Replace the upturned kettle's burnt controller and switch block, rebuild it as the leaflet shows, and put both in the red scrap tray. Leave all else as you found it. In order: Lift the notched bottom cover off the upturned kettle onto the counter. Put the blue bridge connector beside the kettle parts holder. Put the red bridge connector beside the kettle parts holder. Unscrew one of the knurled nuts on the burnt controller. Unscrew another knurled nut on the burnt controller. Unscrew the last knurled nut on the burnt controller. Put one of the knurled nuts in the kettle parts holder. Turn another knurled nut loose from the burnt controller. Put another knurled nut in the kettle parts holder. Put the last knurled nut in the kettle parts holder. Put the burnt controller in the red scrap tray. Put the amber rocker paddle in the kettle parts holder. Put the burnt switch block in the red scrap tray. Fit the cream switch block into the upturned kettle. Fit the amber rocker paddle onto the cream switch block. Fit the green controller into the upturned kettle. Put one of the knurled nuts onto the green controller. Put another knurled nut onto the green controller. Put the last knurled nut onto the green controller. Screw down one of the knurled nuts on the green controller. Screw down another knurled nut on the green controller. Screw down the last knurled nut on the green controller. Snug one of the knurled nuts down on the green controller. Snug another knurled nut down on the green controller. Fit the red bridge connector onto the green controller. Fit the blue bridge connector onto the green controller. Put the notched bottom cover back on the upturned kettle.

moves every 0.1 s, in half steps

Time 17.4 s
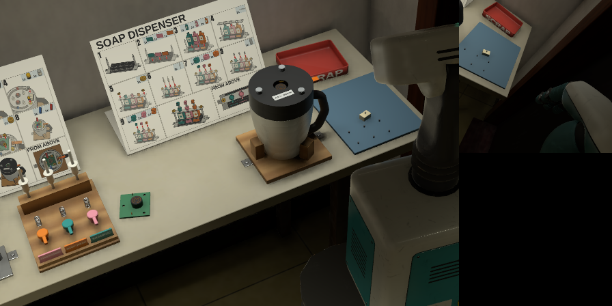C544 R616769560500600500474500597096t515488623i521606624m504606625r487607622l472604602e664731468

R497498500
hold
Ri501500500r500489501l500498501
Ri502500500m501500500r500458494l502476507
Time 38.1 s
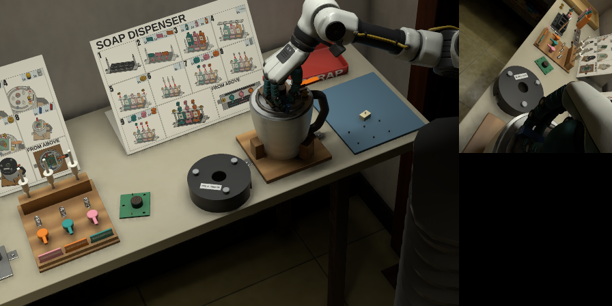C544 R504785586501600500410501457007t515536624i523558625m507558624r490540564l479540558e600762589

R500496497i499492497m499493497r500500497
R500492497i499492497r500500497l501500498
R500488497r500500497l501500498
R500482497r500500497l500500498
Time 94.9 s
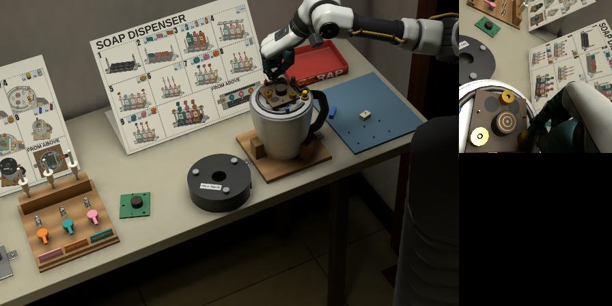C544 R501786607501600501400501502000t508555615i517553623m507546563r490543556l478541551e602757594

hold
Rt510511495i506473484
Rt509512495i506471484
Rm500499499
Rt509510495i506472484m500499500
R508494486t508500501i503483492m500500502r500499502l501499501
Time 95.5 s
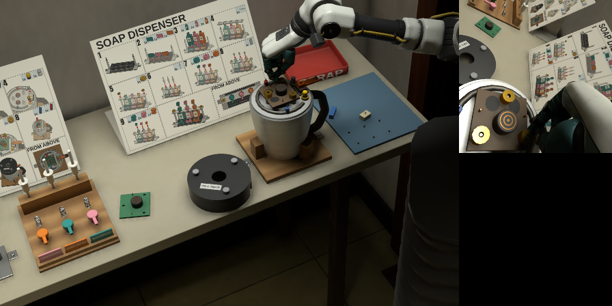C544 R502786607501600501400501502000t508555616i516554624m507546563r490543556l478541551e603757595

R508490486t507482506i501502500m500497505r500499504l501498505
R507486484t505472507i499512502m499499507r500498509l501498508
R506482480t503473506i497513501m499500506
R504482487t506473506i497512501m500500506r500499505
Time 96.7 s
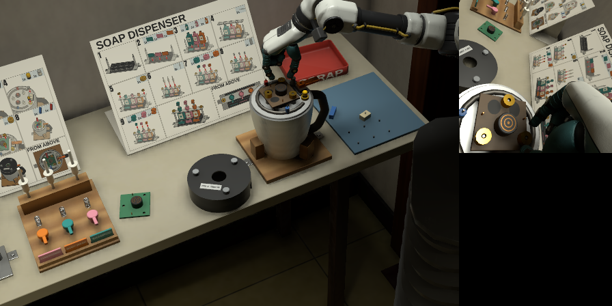C544 R503782605501600500400501501014t515526624i515568626m506543574r490541566l479539560e603755596

hold
R500506497501536501500t500499500i500497500
R501512496501574501500t500504500i500493499m500500499r500500499l500500499
R501508493501592501500t500501500i499499500m500500501r500499500l501500500
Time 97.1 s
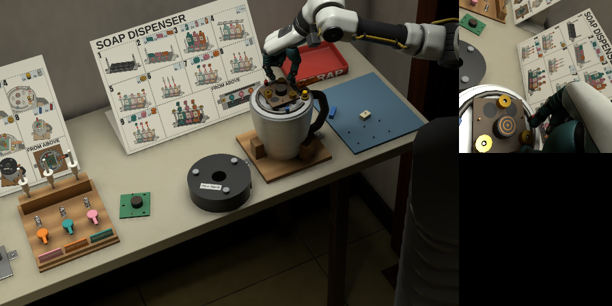C544 R503784606501600500403501525013t515527624i515566626m506543574r490541566l479539560e601762590

R499498496501594501500
R499498496500594500500m500500501r500500501
R500500497501590499500t500503500i501495500
R500504497501560499500i501494500
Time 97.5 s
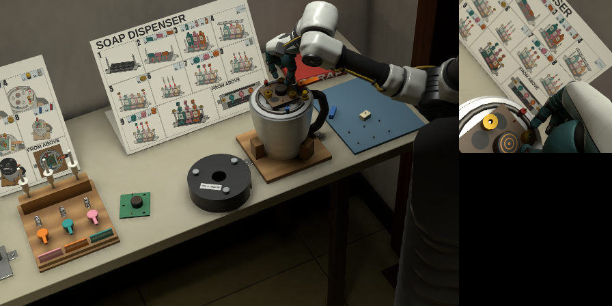C544 R503784605499600499437500578012t515528624i515566626m506543575r490540566l479539560e587774568

R500506497t500504500
R501506499501500499500t500503500
R501502499501486499500t500503501
R501500499500452500500t501500500i500495499
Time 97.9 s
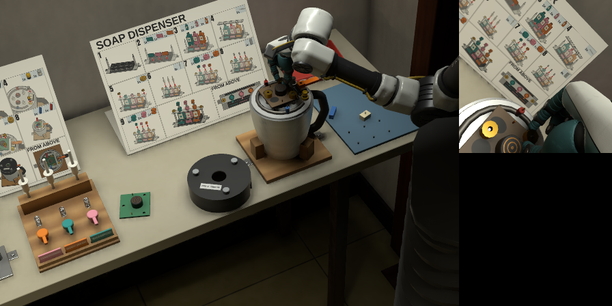C544 R503785605500600500444500583006t515531624i516562626m506543575r490540566l479539560e585775565

R501500499500416500500t500505498i501489497m500500498r500500498l500500499
R501500499500394500500t500509496i502485495m500500497r500500497l500500497
R503500497500390500500t498509497i502488496m500500497
R503498497500394500500t497511496i502487495m500500497r500500497l501500497
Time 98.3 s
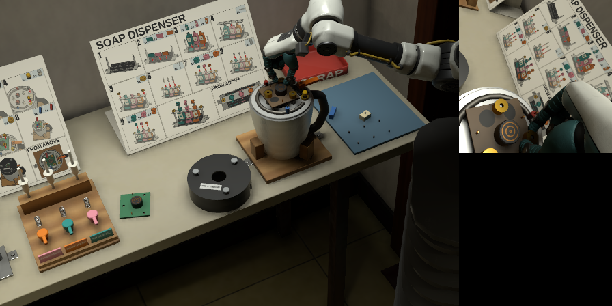C544 R503785605500600501405500530004t518532624i516559626m506543572r490540564l479539557e600764587

R503498497497398500500t496512497i502485495m500500497r500500497l501500497
R501498493497400500500i503483494m500500497
R501498490497400500500m500500497r500500497l500500498
R501498484497400500500t498508498i503482494m500500497r500500497l500500498
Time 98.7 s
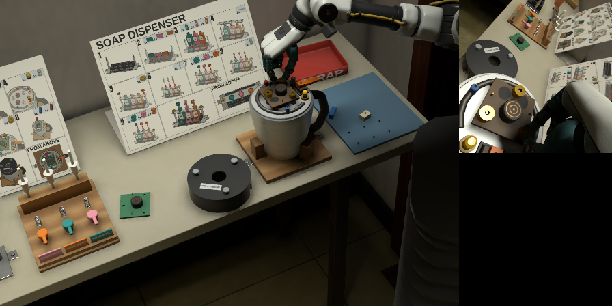C544 R502785608500600502407501463000t514537623i515560626m506544569r490540561l479539555e600751600

R506498480496408499500t500504499i503484495m500500497l500500498
R510496476496438499500t502500500i502489496m500500497r500501497l500501498
Rt502498501i501494498m500500497r500501498
Rt502497501i501497499m500501499r499502500l500501500
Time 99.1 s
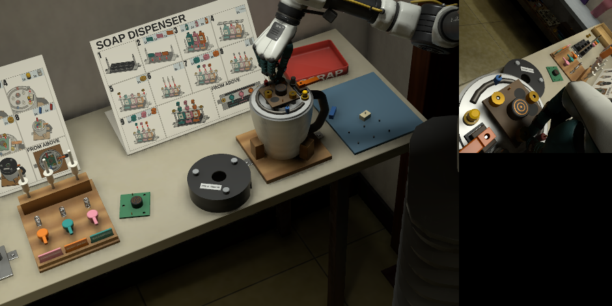C544 R501785606499600501431500428000t510538622i516554625m507544565r491541557l479540552e591751599

Rt505498501i500497500m500500501l500501501
R511500494i501496499m500500502r500500501l500500501
R508500494499502499500t504501500i501497499m500500501
R508500494499506499500t500501500i500498499m500500499r501499499l500500499
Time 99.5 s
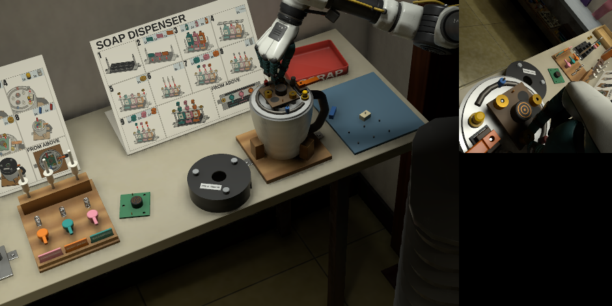C544 R502785605499600500431500427001t508535623i516558626m507544566r490541558l478540553e591751598

R508498494499528499500t500499500i500500499r500500499l500500499
R507496496500562497500t501496500i500502499
R507494496501586499500t505492501i500507499m500500502r500500502l500500502
R504494496500594500500t507492501i499506499m500498504r500499504l501498503
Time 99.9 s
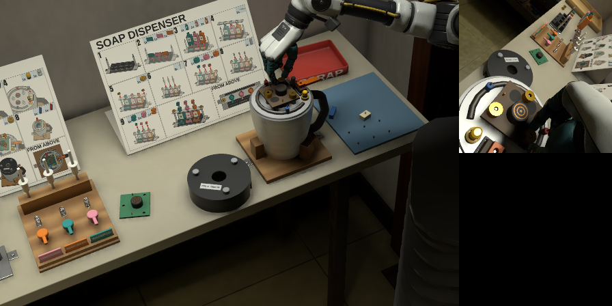C544 R503785606501600500413501450005t507533623i516561626m507544565r490541558l478540552e600751600

R501496496499596501500t506497501i499505499m500498504l501499505
R499498496501598501500i499502500m500498504
R496498496501602501500i500500501m500500502r500500502l500500503
R496496496501606501500t501505501i500498501m499502505r499500505l500500503
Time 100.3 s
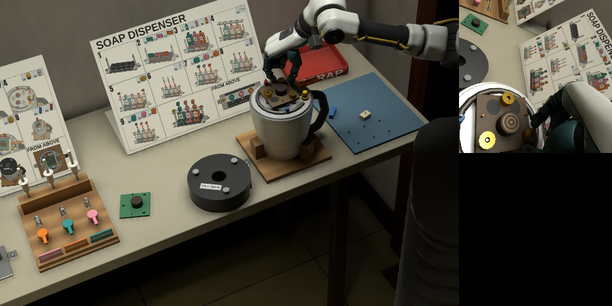C544 R503785605500600500403500524011t514528624i515567625m507542570r491540562l479539557e602762590

R497498497501608499500i500495500
R500502497501610499500t501504500i501494500
R500504494501582499500i500497499m500500501
R500500494501536499500t502507498i501494498m500500499r500501499l500500499
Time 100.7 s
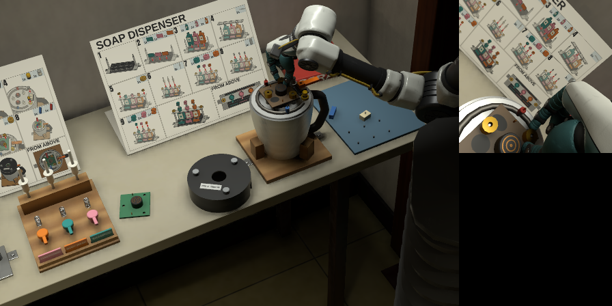C544 R503785605499600500441500581006t514532625i515562626m506544574r490540566l479539560e586775566

R500500500501478499500t502511496i501489496m500500497r500500497l501500497
R501500501501428499500t502513496i502487496
R503500500501400499500t500509497i501492498m500500497r500500497
R501500499500392500500t498510497i501493498m500500497r500500497l501500497
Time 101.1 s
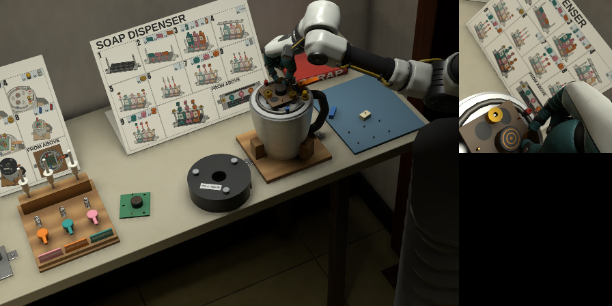C544 R503785605500600500416500554004t517533624i516560625m506544571r490540563l479539557e595770578

R501500499500392500500t497512496i501491497m500500497
R500500497499398501500t497513496i502489496m500500497r500500497
R500500497497400500500m500500497r500501497l500500498
R499500499499400499500t497512496m500500497l500500498
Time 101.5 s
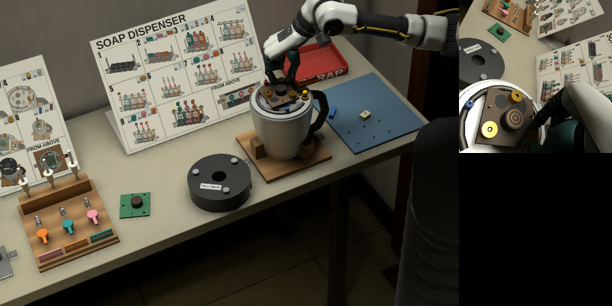C544 R503785605500600500401500485004t517533624i516560625m506544568r490540560l479539554e603754597

R500500500500402500500m500500497r500501497
R500498500499402501500t498511497i502491497
R499498499499430501500t499505499i501496499m500500499r500500499
R499496499499472501500t500499500i499500500m500500502r500500501l500500501
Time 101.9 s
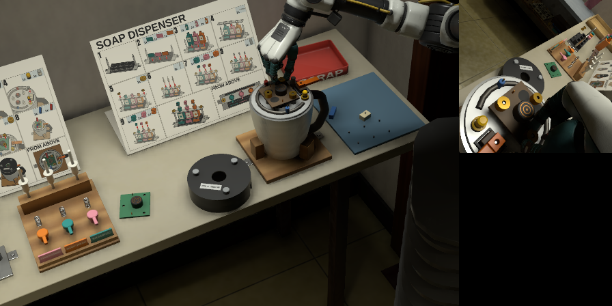C544 R503785605500600500428500430004t516533624i517560625m506544565r490541558l479539553e592751599

R499494499500522500500t500498500i499502500
R501494499500564500500
R500494497500586500500
R501494496500594500500
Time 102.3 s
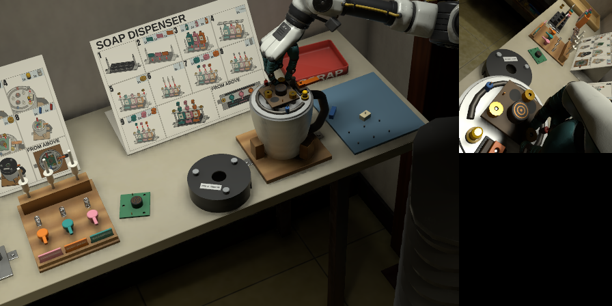C544 R503785606500600500409501458008t516531624i516563625m506544567r490541559l479539553e600751600

R500494494500596500500
R500496494501598501500
R499498496501602501500
R497498497500606500500t499503500i500503500m500499507r500500507l500500506
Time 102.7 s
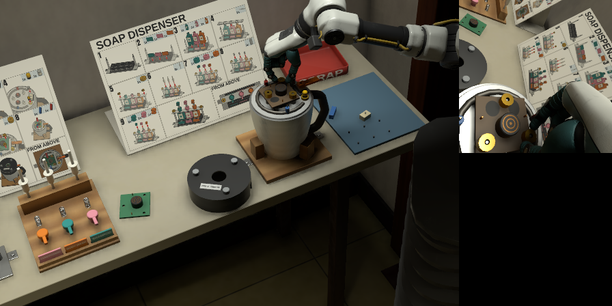C544 R503784605500600500403500526008t516531624i516563625m506544567r490541559l479539553e602762589

R499500499501608499500i500498500
R500504497501608499500t500508498i501493498m500500503r500500503l500500503
R500504494500578497500t501513496i502487497m500500497r500500497l501501498
R497502494500532497500t502513496m500500497r500500497
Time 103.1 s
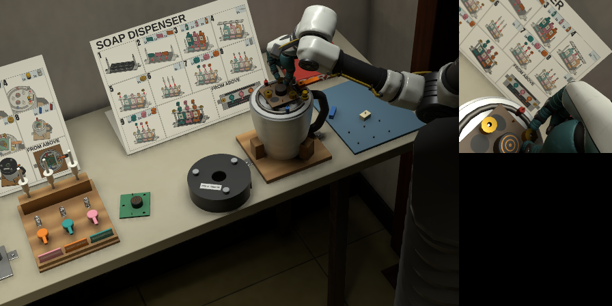C544 R503785605499600500442500581004t514533624i516561624m506544572r490540563l478539558e586775566

R499502499500474497500i502489496m500500497r500500497l501501497
R500502500501424499500t503512496m500500497r500500497
R500500497501396499500i501490497m500500497l500500498
R499500496500390500500t502513496m500500497r500500497l500500498
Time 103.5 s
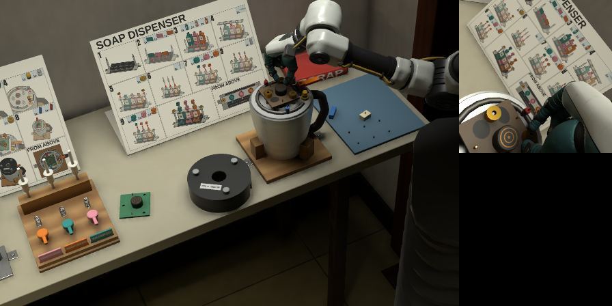C544 R503785606500600501415499553003t516533624i517560624m506543568r490540560l479540555e596770579

R499500496499392499500
R499500496499394499500t500512497m500500497r500501498l500501498
R499500496497400500500
R499500496497400500500
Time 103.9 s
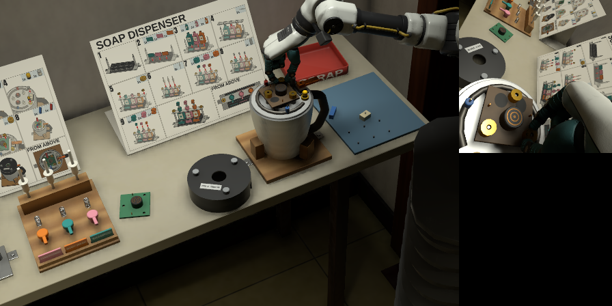C544 R503785606500600501401501483003t516534624i516561625m507544565r490541557l478541552e603753598

R499500496497402500500m500501498r499501499l500501499
R499500496499402501500t500510497i501490497m500501499
R499498496499432501500t500504499i501496499r500500499
R499498496497474500500t500499500i500501500m500499501r501499501l500499501
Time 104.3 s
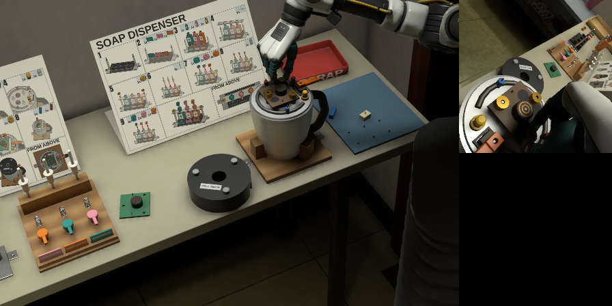C544 R503785606500600501428500430004t516534624i516561625m507544563r490542556l478542551e592751599

R501496496499526499500t500498500i500503500
R503496497500566500500
R501494496500588500500
R501494496499594501500
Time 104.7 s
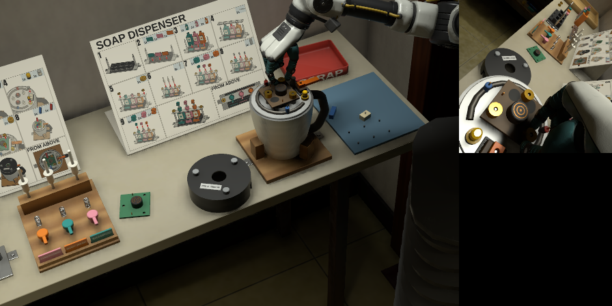C544 R503785606501600500408501460007t516531624i516564625m507543564r491541558l478541552e600751600

R500494494500596503500
R499496496501598501500t500499500i500499500m500500501
R497498497500602500500t500498500i500500501m500500502r500499502l500500502
R497500497500606500500t499503501i500498501m500500510r499499508l501498507
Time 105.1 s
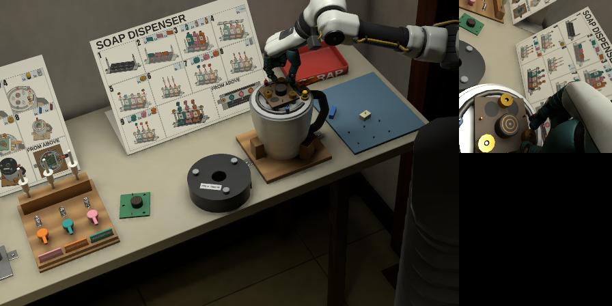C544 R503784605499600500404499527008t516531624i516564625m507543565r491540558l478541553e602762589

R497502497501610499500t499504500i500497500r499500508
R499504496500608497500t499501500i500498500
R500504494500574497500t500505498i500495498m499501501r500501501l500500501
R499502496500526497500t501509497i501491497m500500497r500500497l500500498
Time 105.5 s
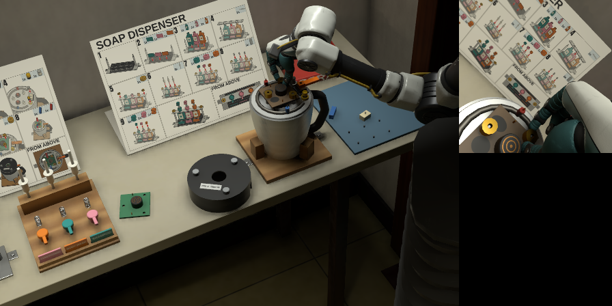C544 R503785605499600500442499582006t515532624i516562625m507543574r490540566l479539559e586775565

R500500500500468497500t502513496i502488496l501500497
R503500500501420499500m500500497r500500497
R503498497501396499500t502514496i502489497m500500497r500500497l501501497
R501498496500392500500t499513496m500500497
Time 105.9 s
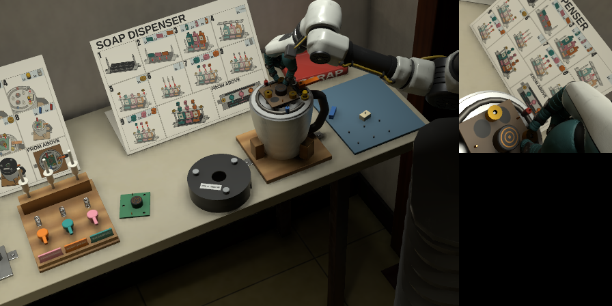C544 R503785605500600501414500551004t517533624i516560625m506544570r490540562l479539556e596769579

R499500496499394499500i502488496m500500497r500500497l500500498
R499500496499396499500t498512496m500500497r500501497l500500498
R500500497497400500500
R500500497497400500500m500500497r500501498l500501498
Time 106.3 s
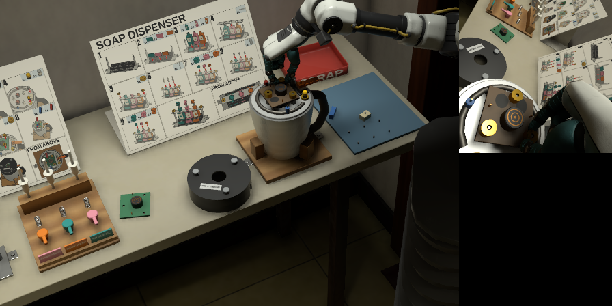C544 R503785605501600501402501482003t516533624i516560625m507544566r490541558l479540553e603753598

R500500497497400500500
R500498497499404501500t499510497i501490497r500501499
R500498497499438501500t499504499i500496499m500500501r499500500
R500496497497482500500t500499500i500501500r500500501l500499501
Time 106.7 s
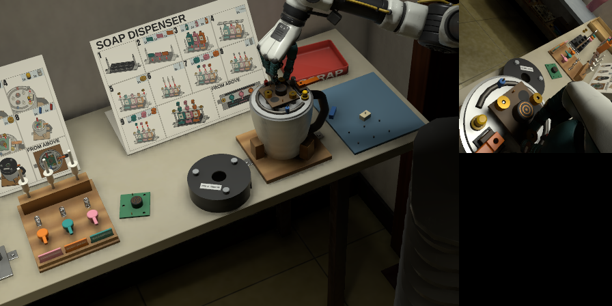C544 R503785605500600501429500430004t516533624i516560625m507544564r490541557l479540552e592751599

R500494497499532499500t500497500i500503500
R501494499500570500500i500503500
R503494497500588500500
R501494496500594500500
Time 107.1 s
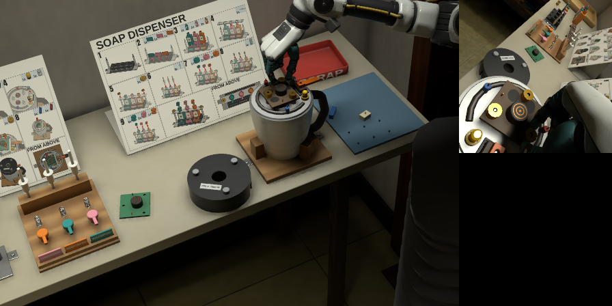C544 R503785606500600500408500462009t516530624i516564625m507544566r490541558l478539553e601750600

R500496494500596500500
R497498494501600501500
R497498497501602501500m500500502r500500502l501500502
R497498497500606500500t499504500i500496500m500500509r500499508l501500507
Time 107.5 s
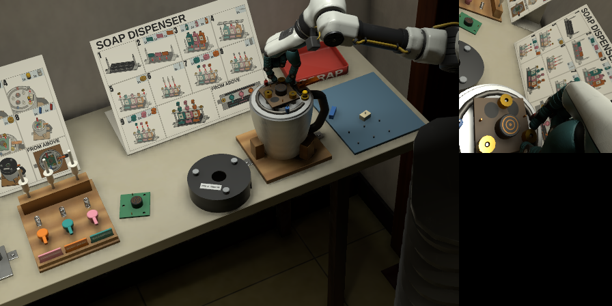C544 R503784605499600500404499529009t516530624i516564625m507544566r490541559l479539553e601763588

R499500499501608499500
R499504496500604497500l500500504
R500504494500568497500t500504499i500498499m499500501r499500501
R500502494501520496500t501509497i501493497m500500497r500500497l500500498
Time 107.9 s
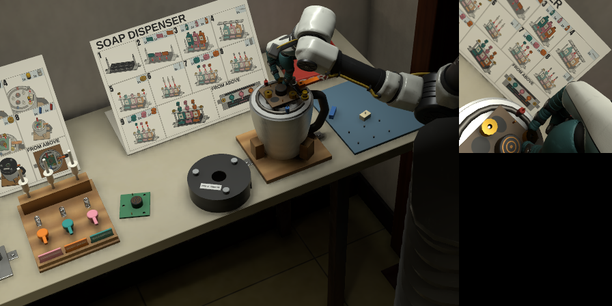C544 R503785605499600500442500582005t515532624i516561625m507544574r490540566l479539560e586775566

R501502499501462496500t502512496i502488495
R500500500501418499500m500500497r500500497l501500497
R501498499500396500500t502513496i502489496m500500497r500500497
R501498496500392500500t500513496i502490497m500500497r500500497l501500497
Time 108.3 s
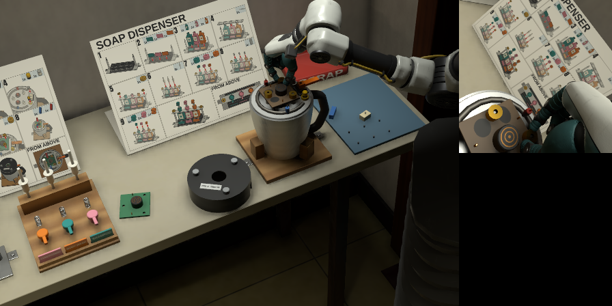C544 R503785606500600501413500549004t517533624i516559624m506544571r490540562l479539557e596769580

R501498496497394500500m500500497r500500497
R499498496497396500500i501488497m500500497r500500497l500500498
R499498496497400500500t499511497m500500497l500500498
R499498496499402501500m500500497r500501497l500500498
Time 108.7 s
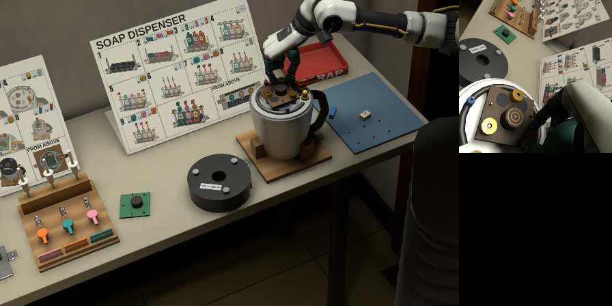C544 R503785605501600501402501479003t517534624i516560625m507544567r491540559l479539554e603753598

R500500497499402501500
R500500497497406500500m500500497l500501498
R500498497497438500500
Rm500501498r499501499
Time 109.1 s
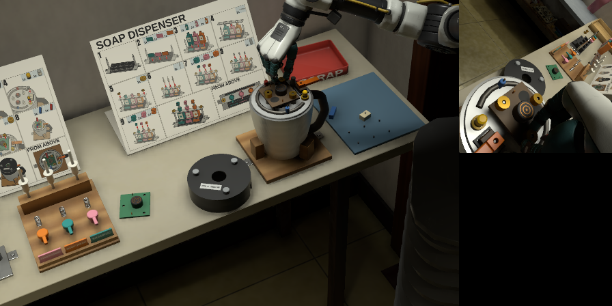C544 R503785605500600500430500429004t516533624i516559625m507544563r491541557l479540552e592751599

R500498497500494500500
Rt499512496r499502499l500501500
hold
R500498497500502500500t499506498i501494498r500501500
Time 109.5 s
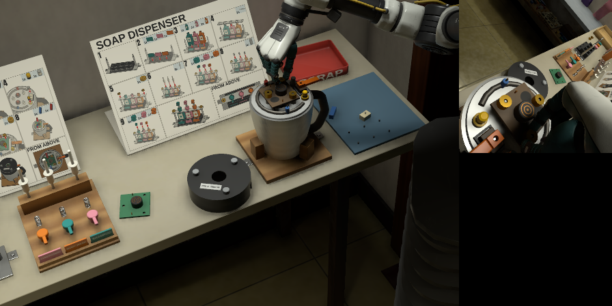C544 R503785605500600500432500427004t516533624i516560625m507545563r490542556l478541551e591751598

R500498497500506500500t501500500i500499500r500499500l500499500
R500496497500526500500t500498500i500502500
R501494499501558499500t500497500i499504500r500499500
R501494499501584499500i500503500
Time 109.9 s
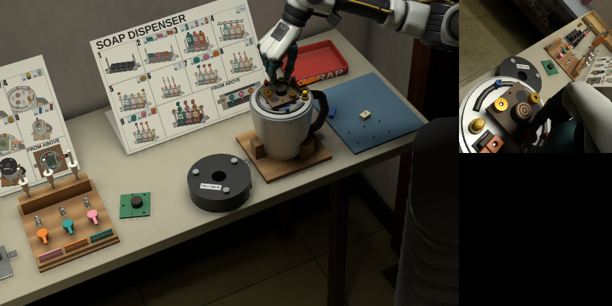C544 R503785605500600500419501442008t516530624i515562625m507545563r490541556l478540551e596751600

R501494496500594500500
R500494494500596503500
R499496496500598503500
R497498497500602500500i500501500m500500501r500500501l501500501
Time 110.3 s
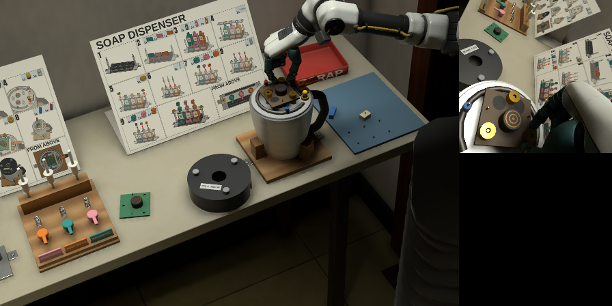C544 R503784605500600500400500505010t516529624i516563625m507545563r490541556l478540551e604756595

R497498497501604499500t499503500i500497500m499499511r500499509l501499507
R497500497501606499500t499504500i500496500m499499512r500499510l501499508
R500504497501610499500
R500504494501586499500t500501500m500500503
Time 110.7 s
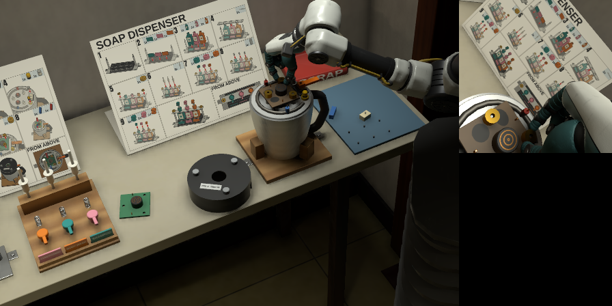C544 R503785606499600500430500571006t515531624i516561626m506544574r490540566l479539559e590773571

Rt501506498i501494498m500500499r500500499l500500499
R501500499500484497500t502511497i502488496m500500497r500500497l500500497
R501500501500434497500t502512496i502487495m500500497l501500497
R503498500501402499500t501509497i501491497m500500497r500500497l501501497
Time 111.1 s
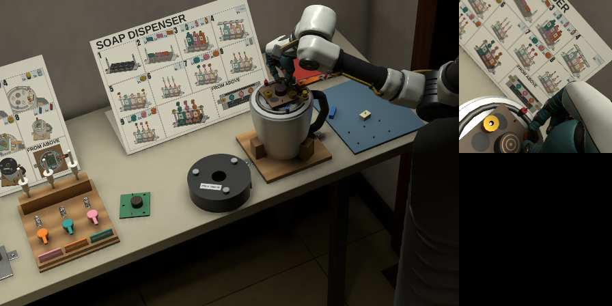C544 R503785605500600500429500570004t516532624i516559625m506544572r490540564l479539557e590773571

R501498496500392500500t499512497i501491497m500500497r500500497
R501498496499392499500t498513496i502490496m500500497l500500498
R501498496499394499500i502488496m500500497r500500497l500500498
R500498497497398500500i502487496m500500497l500500498
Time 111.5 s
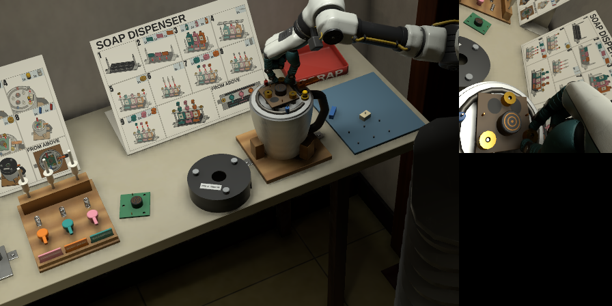C544 R503785605501600501400501504003t517534624i516560625m506544569r490540561l479540554e603758594

R500498497499400501500m500500497r500501497l500501498
R499498499499402501500m500500497r500501497l500501498
R499500499499402501500i502488496
R500498497497426500500t499505498i501494498m500500499r500499500
